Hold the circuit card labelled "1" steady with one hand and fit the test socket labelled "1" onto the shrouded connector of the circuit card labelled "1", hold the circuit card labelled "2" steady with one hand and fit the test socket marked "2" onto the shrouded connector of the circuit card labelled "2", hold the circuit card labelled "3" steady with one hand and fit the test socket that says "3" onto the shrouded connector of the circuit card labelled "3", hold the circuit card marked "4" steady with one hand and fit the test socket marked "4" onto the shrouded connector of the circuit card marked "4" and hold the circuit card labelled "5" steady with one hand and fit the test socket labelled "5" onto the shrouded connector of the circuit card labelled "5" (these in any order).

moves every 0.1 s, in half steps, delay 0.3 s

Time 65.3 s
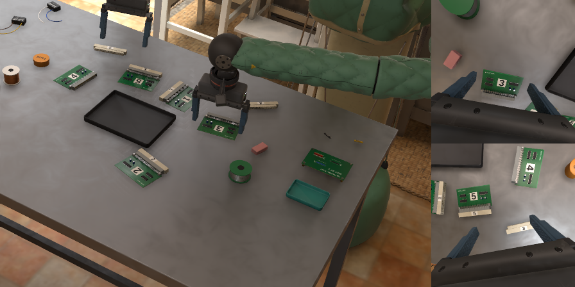C540 R454772676494594466402500519110e455706823 L524778599500600502405500530110e650716583

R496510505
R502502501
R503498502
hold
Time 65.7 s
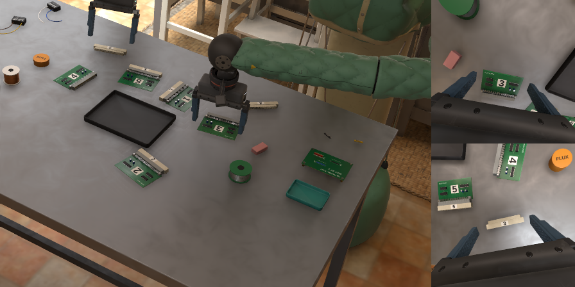C540 R447777682493593463402500518110e456708828 L524779599500600503405500530110e650716583

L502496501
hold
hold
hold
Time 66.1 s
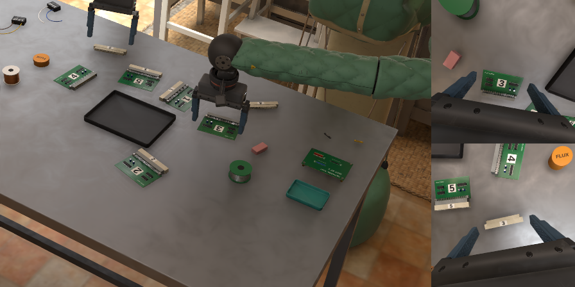C540 R447777682493593463402500518110e457708828 L524779599500600502405500530110e650716583

R503508500 L503508502
R504520498 L502520501
R504524498 L502526501500498500500
R503522500 L503526500
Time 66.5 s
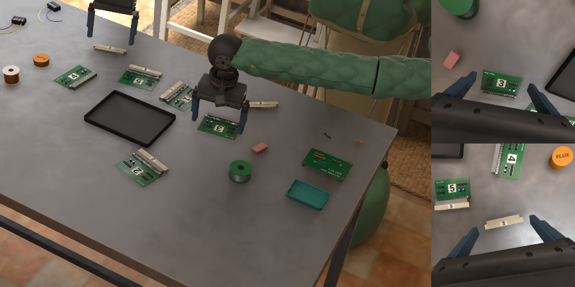C540 R447778682493593463402500518110e456708827 L524779599500600502405500530110e650716583

R503516500 L503518500
R502508501 L503508500
R503500502
hold
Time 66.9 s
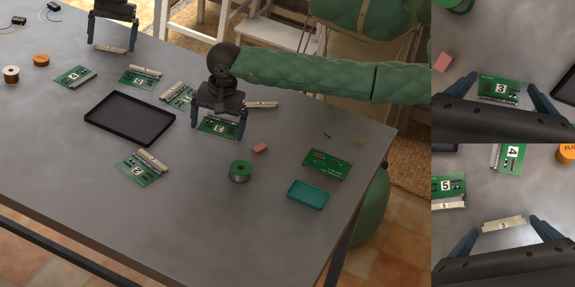C540 R447784681493593463402500518110e456709826 L524785599501600503404500530110e650720583

hold
hold
R503496500500498500470 L502498501500500500470
hold
hold
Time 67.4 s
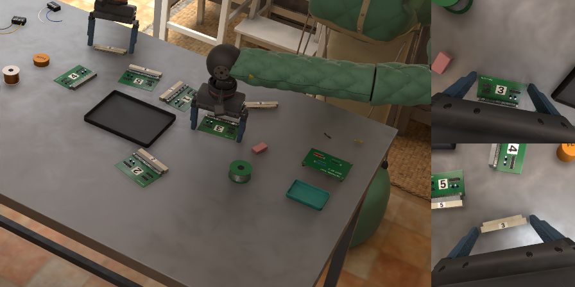C540 R448784682493593463402500518110e456709826 L524786599501600502404500530110e650720583

hold
hold
hold
R503486500
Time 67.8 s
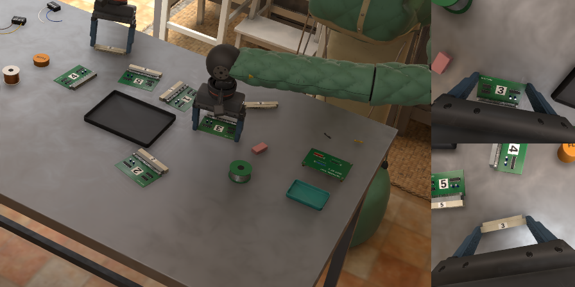C540 R448784681494593463401500517094e456709826 L524786599501600502404500530099e650720583

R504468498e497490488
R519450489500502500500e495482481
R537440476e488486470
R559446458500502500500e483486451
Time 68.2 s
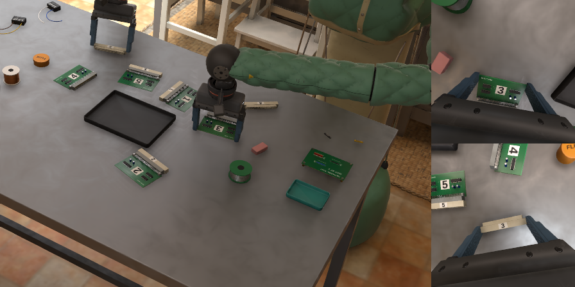C540 R448780681494593463402500517094e456708826 L524786599501600502404500530099e650720583

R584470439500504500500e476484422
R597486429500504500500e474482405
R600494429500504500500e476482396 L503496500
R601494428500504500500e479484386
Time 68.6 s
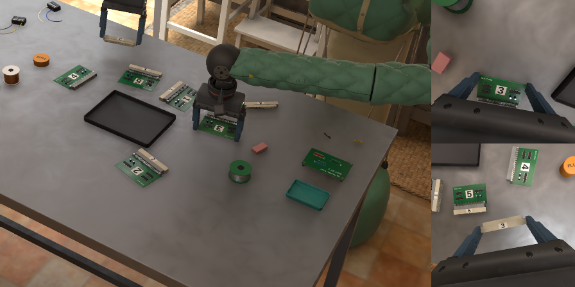C540 R462772670493593463402500520094e453704817 L524786599501600502404500530099e650720583

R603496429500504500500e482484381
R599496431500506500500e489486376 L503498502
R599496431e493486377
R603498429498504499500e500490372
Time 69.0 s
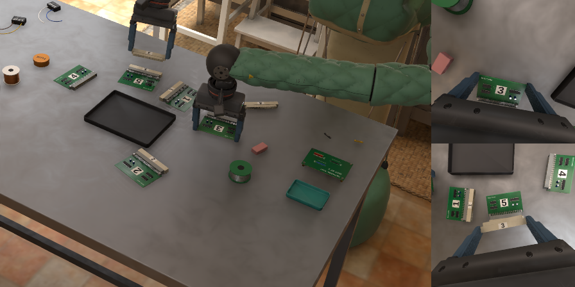C540 R484771654491593464403500524094e449700795 L524786599501600503404500530099e650720583

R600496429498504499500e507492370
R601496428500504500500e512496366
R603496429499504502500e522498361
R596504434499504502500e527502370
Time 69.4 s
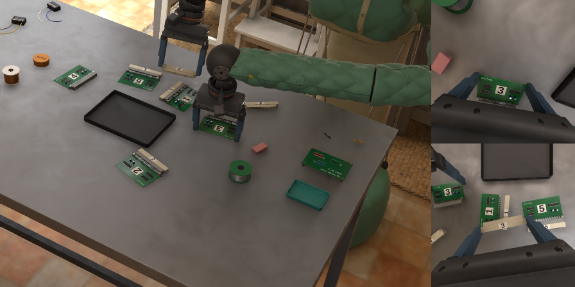C540 R503771640490593464404500527094e448697768 L524786599501600502404500530099e650720583

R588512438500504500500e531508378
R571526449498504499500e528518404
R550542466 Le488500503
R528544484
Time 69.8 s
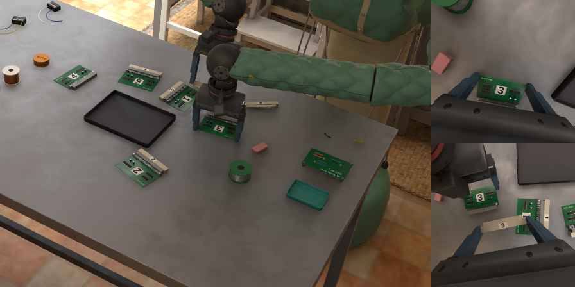C540 R526774623489593465405500530094e453696741 L524786599501600502404500530099e649720583

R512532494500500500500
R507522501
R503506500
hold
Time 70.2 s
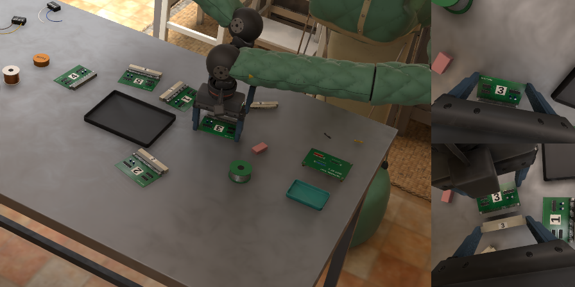C540 R531782619489593464405500531094e456700731 L524786599501600502404500530099e649719583

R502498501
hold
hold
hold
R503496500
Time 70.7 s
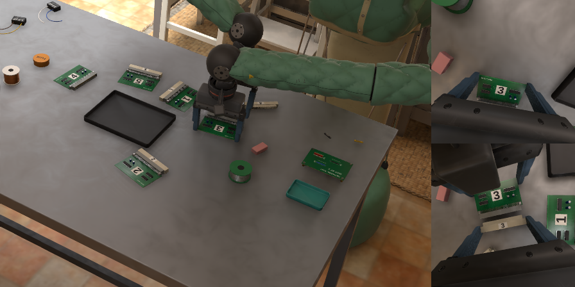C540 R531784619489593464405500531094e456701730 L524786599501600502404500530099e649719583

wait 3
R501498498492500504500
R501498496485500506500
R502500494483500505500 L502496501
R502500494483498505500
R502500494
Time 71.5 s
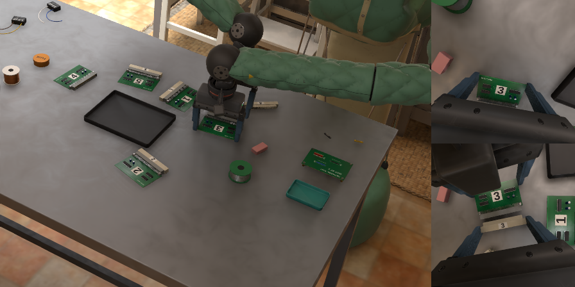C540 R530784619487590459405500531094e456702731 L524786599501600502404500530099e649719583

R502498497496500502500
R501498496
R502498494
R501498493 L503498502
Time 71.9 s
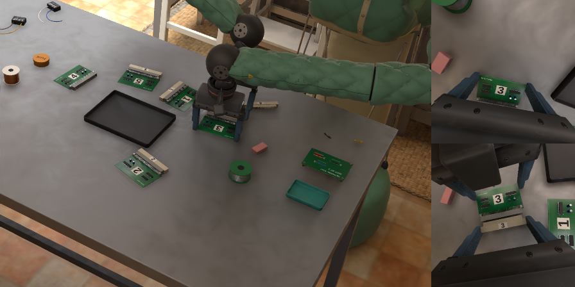C540 R530784617485587453405500530094e456704732 L524786599501600502404500530099e649719583

R501498493 L503498505500500500500
R499498492497500500500 L504498508
R500500490 L504498511
R501498493 L504498508
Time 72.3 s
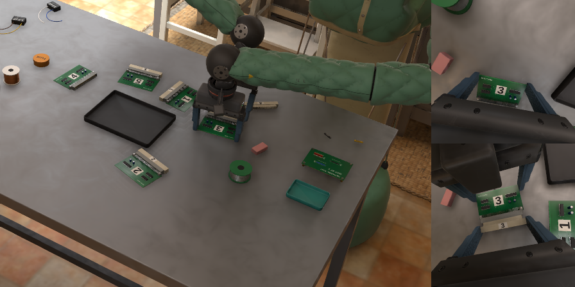C540 R530784617485587453405500531094e456704732 L524786599501600502405500530099e649719583

R501498498 L502498504
R501498498500500500500
L502498504
hold
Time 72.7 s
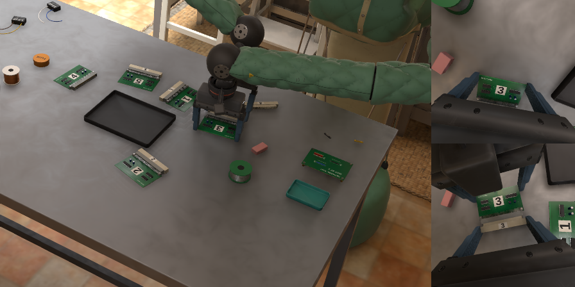C540 R530784616484586452405500531094e456704732 L524786599501600502405500530099e649719583

hold
R503498500500500500516 L502498504500500500511
hold
hold
hold
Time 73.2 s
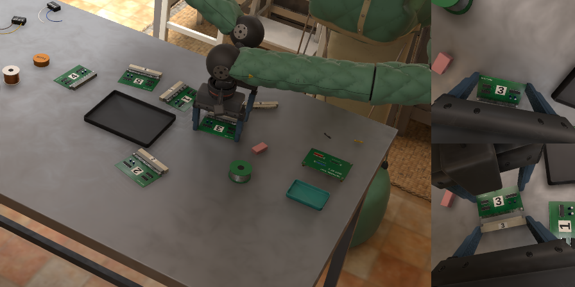C540 R530784616485587453405500531094e456704732 L524786599501600502405500530099e649719583

R503498505515500497500e504518488 L501498496
R506498515544500487500e507544475 L497494485
R508498522562500480500e514544463 L495494478500502500500e486500504
R508496522559500481500 L496496479e486504504
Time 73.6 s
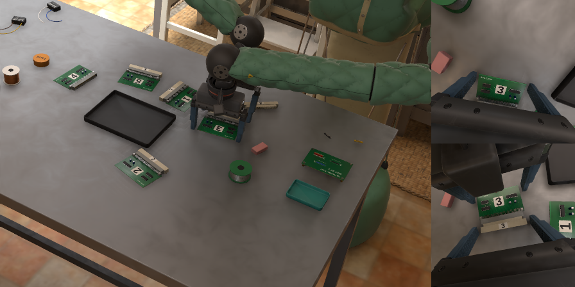C540 R530784617485589457405499531110e456705731 L524786599501600502405500530110e649719583

R511496519547500483500 L498498486e488516506
R508490509525500492500e514508473 Le489506504
Re507514485
R502500504
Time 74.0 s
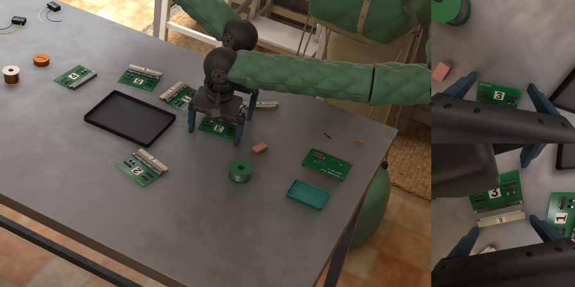C540 R531784621499600496405500531110e459708724 L522785594501600502405500531110e648719583

hold
hold
R503498500500500500460 L503498500500500500460
R503496500500500500460 L503496500500500500460
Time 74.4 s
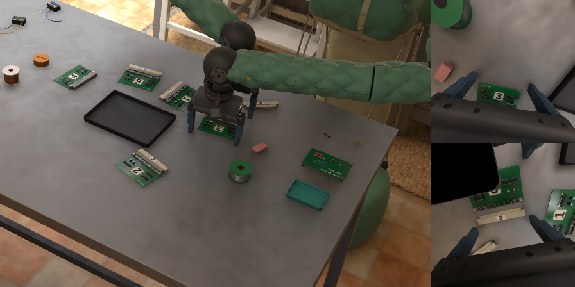C540 R531784621500600500405500531110e459709723 L522785594501600502405500531110e648717583

R503496500500500500460 L502496501499500502465
R503496500500500500467
hold
hold
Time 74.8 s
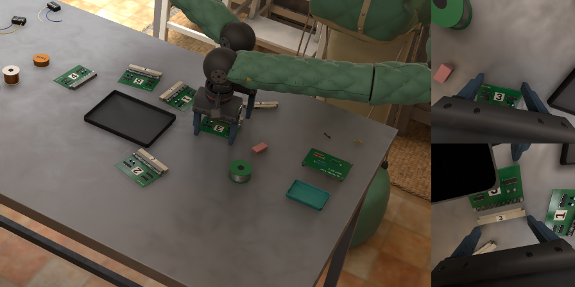C540 R531784621501600500405501531078e459709723 L522785594501600502405500531067e648718583

hold
L503498502
R502498497 L503502505
R501498493499500502500 L505502507501500498500
R499498489 L507500511
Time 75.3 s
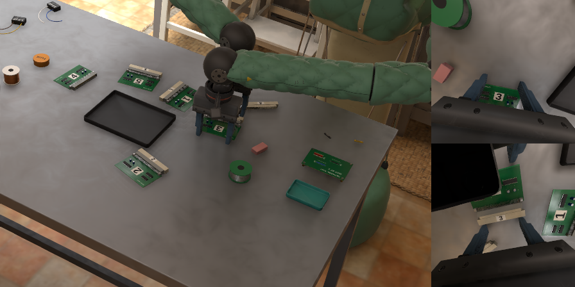C540 R531784621501600500405501531066e459709723 L522785594500600502405500531067e648718583

R497500488499500502500 L506498512503502500500
R494500482496500502500 L506498518506502499500
R492502478493500502500 L508500522
R492502475 L507500526507502498500
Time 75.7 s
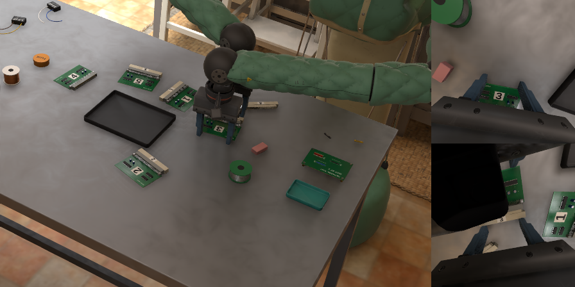C540 R531784620500600500405500530066e460709722 L523786595501600502405500531067e648718583

R491504473492502504500 L508500529510502497500
R491504473 L508500529
L508500532
R490504474 L508500532
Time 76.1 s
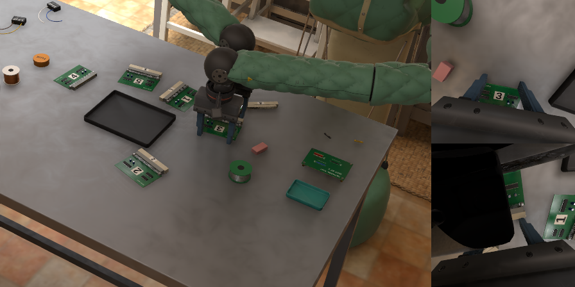C540 R531784619500600500405500530066e460710721 L523786595501600502405500530067e649718583

R491502480492502504500 L506500525510502497500
R494500488493502502500 L503498518506502499500
R497498498496502502500 L501496508503502500500
R500496503 L500494503
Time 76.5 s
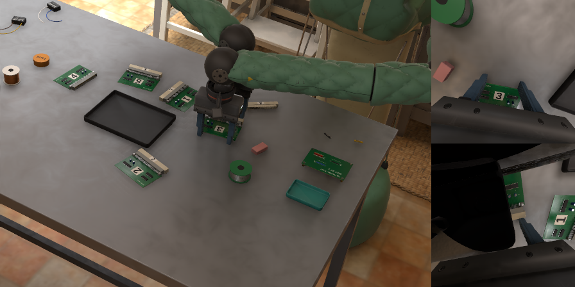C540 R531784618500600501405500530066e460710721 L523786595501600501405500530067e648718583

R502496507497500500500 L500494500
L501494498503500500500
R503496502499500502500 L503494500
hold
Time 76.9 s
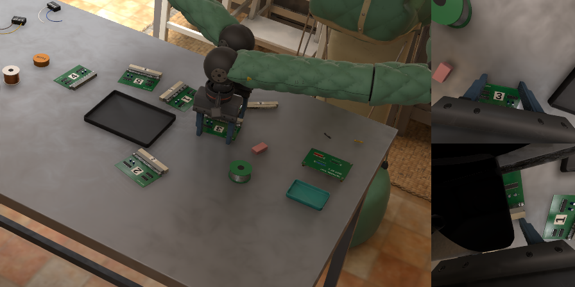C540 R531784619501600500405500530066e460710722 L522785594501600501405500531067e648718583

hold
R502498501500500500540 L502498501500500500540
R502498501500500500540 L502498501500500500540
R502496501500500500540 L502498501500500500537
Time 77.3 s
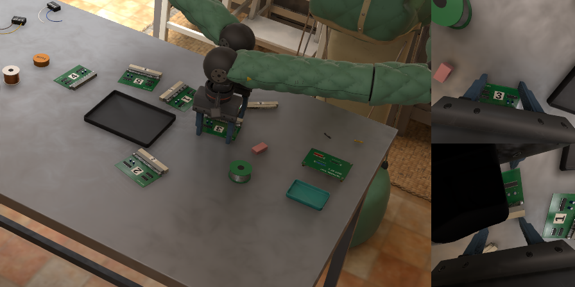C540 R531784619500600500405500530066e460710722 L522785594501600502405500531067e648718583

R504496501500500500527 L504496501
hold
hold
hold
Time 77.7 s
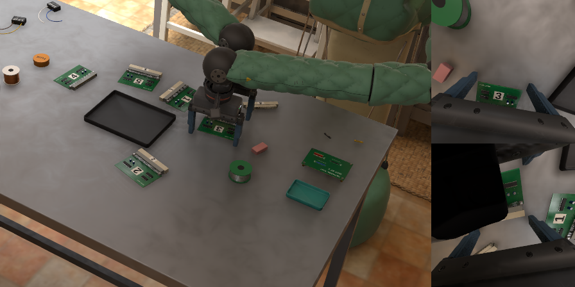C540 R531784619500600500405500530110e460710722 L523785594501600502405500531110e648718583

R499498494496500502500 L499484492
R497498485492500504500 L493464479
R495498481489500504500 L493456474
R495498481488500503500 L495462478
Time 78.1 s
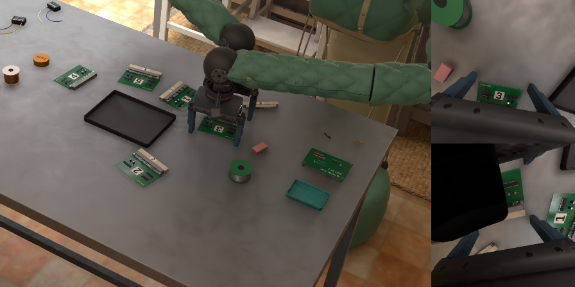C540 R531784619500600499405500530110e460710722 L522784594501600502405500531110e648718583

R497498488490500503500 L498476486
R502500494 L499486494
hold
hold
